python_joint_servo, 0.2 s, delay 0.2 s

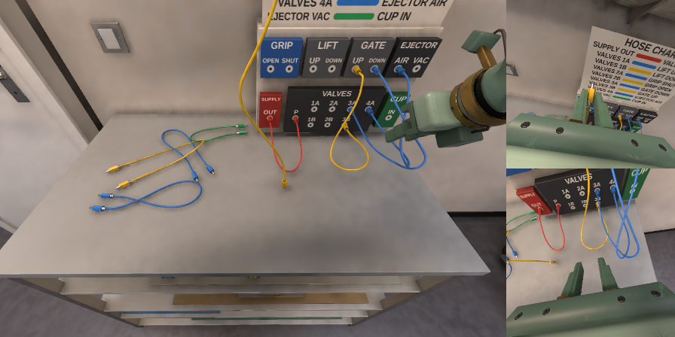R joints 110 69 -80 130 105 -99 87, 499 -276 1050, 57 5 -82, 9 -100 0, 28. L joints 143 -1 -85 72 91 -103 105, 595 -54 1367, 95 1 -30, 1 -100 0, 13. Torso joints 252. Base. Head 0 46. Camera 184 0 1287, 69 0 -72, 0 -100 0
right.servo_j([1.916, 1.208, -1.389, 2.275, 1.839, -1.727, 1.512])
right.gripper.move(0.028)
left.servo_j([2.495, -0.011, -1.490, 1.249, 1.587, -1.791, 1.826])
left.gripper.move(0.013)
torso.move(0.252)
base.move(0.000, 0.000, 0.000)
head.move(0.000, 0.803)

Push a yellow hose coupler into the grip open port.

left.servo_j([2.495, -0.016, -1.490, 1.241, 1.585, -1.789, 1.822])
left.gripper.move(0.000)
head.move(0.000, 0.801)
